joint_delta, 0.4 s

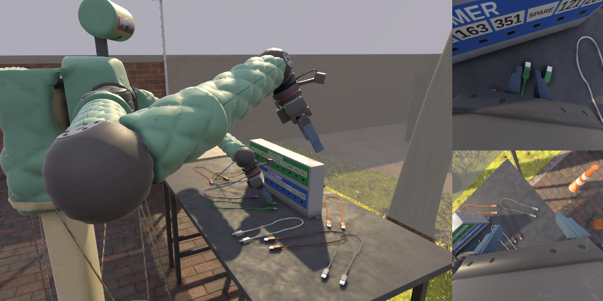R joints 97 91 -80 135 -105 89 -116, 571 -503 402, 47 -17 -87, -35 -94 0, 110. L joints 64 30 -91 117 -145 75 -110, 661 -64 36, 47 -20 -86, -39 -92 0, 24. Torso joints 718. Base. Camera 151 -1140 590, 28 92 -28, 96 -29 -2

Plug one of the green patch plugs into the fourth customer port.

L489498492489483488504500 B500500500
